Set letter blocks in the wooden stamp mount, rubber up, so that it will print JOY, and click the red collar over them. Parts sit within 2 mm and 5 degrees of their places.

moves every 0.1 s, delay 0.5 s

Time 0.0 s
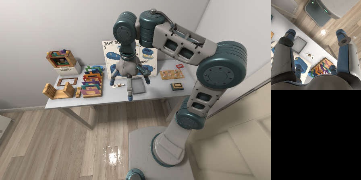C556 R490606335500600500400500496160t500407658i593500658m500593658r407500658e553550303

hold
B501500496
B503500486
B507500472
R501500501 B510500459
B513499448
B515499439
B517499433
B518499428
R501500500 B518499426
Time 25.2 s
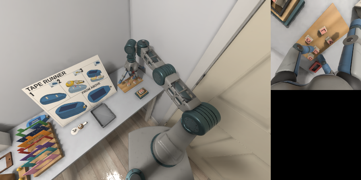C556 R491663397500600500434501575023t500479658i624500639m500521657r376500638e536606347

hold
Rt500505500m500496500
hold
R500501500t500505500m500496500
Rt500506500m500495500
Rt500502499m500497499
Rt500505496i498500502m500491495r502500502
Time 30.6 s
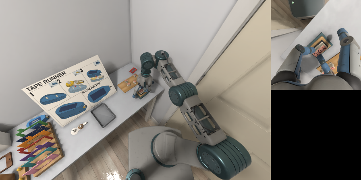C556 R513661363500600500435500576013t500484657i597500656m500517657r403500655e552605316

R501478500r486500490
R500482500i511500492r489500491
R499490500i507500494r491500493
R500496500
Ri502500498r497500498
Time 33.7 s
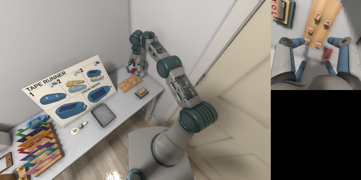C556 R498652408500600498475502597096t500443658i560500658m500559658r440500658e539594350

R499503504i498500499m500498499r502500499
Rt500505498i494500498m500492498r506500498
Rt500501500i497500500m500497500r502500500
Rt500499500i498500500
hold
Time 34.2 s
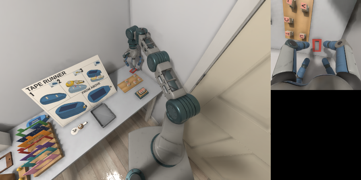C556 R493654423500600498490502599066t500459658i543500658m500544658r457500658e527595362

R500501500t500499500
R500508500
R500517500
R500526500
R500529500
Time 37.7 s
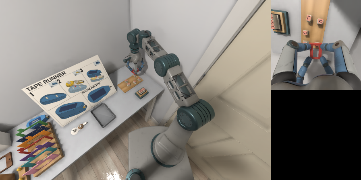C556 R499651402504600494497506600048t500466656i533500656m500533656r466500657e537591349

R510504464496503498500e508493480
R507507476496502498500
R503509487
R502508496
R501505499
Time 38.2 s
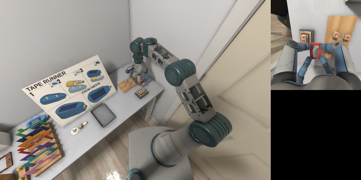C556 R506651374508599485505514599048t500466656i533500656m500533656r466500657e545583328

hold
hold
hold
hold
R500503500
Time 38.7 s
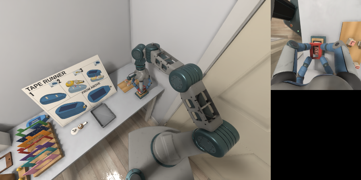C556 R510654362510598481509518598048t500466656i533500656m500533656r466500657e548583321

R499506500
R499506499
R499504500
R499502499
R498501498
hold
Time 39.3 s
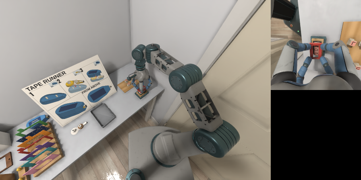C556 R510655362510598480509519598048t500466656i533500656m500533656r466500657e547583321

R500501499
R501501498501500501500
R502501497503500502500
R503502497507500504500
R502503497509500505500
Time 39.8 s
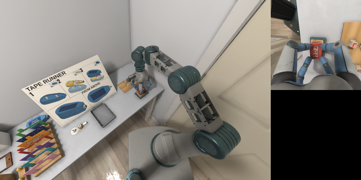C556 R509657362510598480509519598048t500466656i533500656m500533656r466500657e547585321

R501503497509500505500
R500505499506500504500e502520488
R500507502500500502500e504506506
R499509505495500501500e504493515
R500510504495500500500
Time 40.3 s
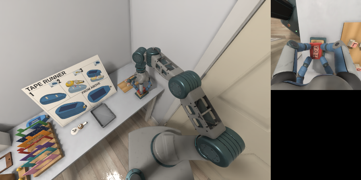C556 R509657361507599486509514599048t500466656i533500656m500533656r466500657e548590315

R500503501
R499501498
hold
R499501498
R500501497501500501500
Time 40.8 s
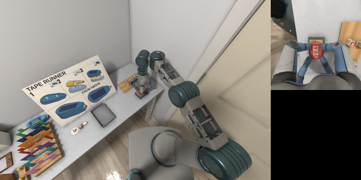C556 R510659361503600492508508599048t500466656i533500656m500533656r466500656e549597312

R500502496504500501500
R500502496505500502500e501519492
R500503497505499502500e502517498
R500504498504499501500
R499502499502500501500
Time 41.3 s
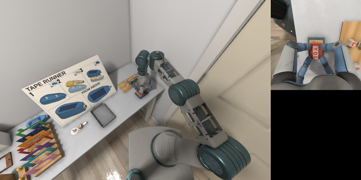C556 R509660361503600491508509599048t500466656i533500656m500533656r466500656e549596313

R499501499
hold
hold
R499502499e501501505
R499504499e501503505
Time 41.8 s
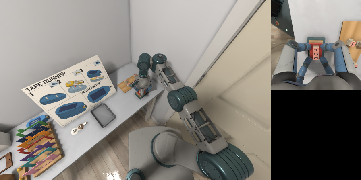C556 R510661361500600499508501600048t500466656i533500656m500533656r466500656e549605309

R499506499e501505506
R499509499
R499511499
R499512499
R499512499
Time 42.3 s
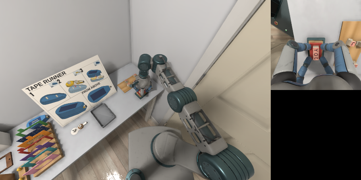C556 R510662361500600500508500600048t500466656i533500656m500533656r466500656e549606310

R499513499e501510507
Re501510507
hold
hold
hold
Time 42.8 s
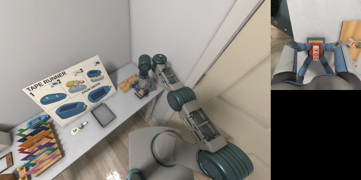C556 R510662361500600501508499600048t500466656i533500656m500533656r466500656e549607311

R499508499
R499504499
R499501499
R499498499
R499496499
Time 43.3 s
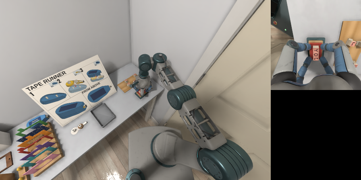C556 R510662361500600501508499600048t500466656i533500656m500533656r466500656e550606313

hold
R499497499
hold
hold
R499500499
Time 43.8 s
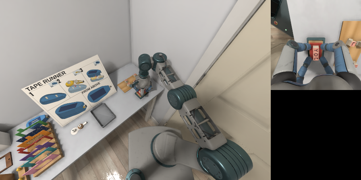C556 R510662361500600500508500600048t500466656i533500656m500533656r466500656e550605312

R499501499
R499502499
R499503499
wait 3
R499501499t500515494i476500489m500476489r525500489
R499502499t500506498i489500496m500489496r512500496
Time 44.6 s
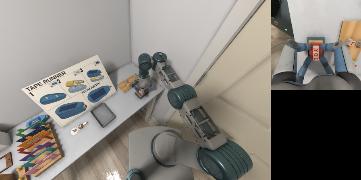C556 R510661361500600500508500600048t500466656i533500656m500533656r466500656e550605313

Rt500495501i504500500m500504500r496500500
Rt500491501i510500501m500510501r491500501
Rt500489501i512500501m500512501r489500501
R500499499t500492501i511500501m500512501r489500501
R500490500t500498501i504500501m500505501r495500501
R500479500m500500501r500500501
R500467501i499500500m500498500
R501459500r502500500
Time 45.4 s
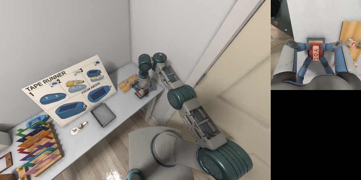C556 R510662361500600500508500600054t500462656i536500656m500536656r464500656e550605313

R500463500i499500500
R500473500
R500484500
R500490500
hold
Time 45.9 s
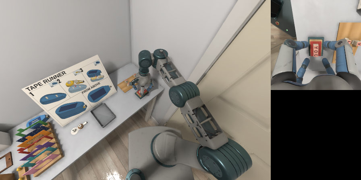C556 R510654361499600500508501600069t500456658i545500658m500544658r456500658e550597313

hold
hold
hold
hold
hold
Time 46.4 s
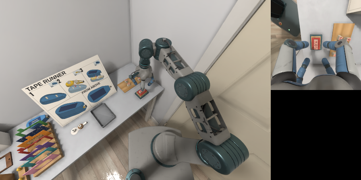C556 R509641361499600499508501600068t500456658i544500658m500543657r456500658e552584312

hold
hold
hold
hold
hold
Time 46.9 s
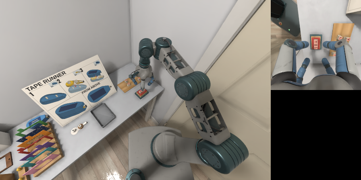C556 R510641361500600499508501600068t500456658i544500658m500543657r456500658e552584313

hold
hold
hold
hold
hold
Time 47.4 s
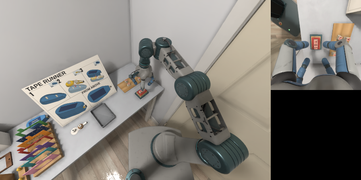C556 R510641361500600499508501600068t500456658i544500658m500543657r456500658e552584313

done
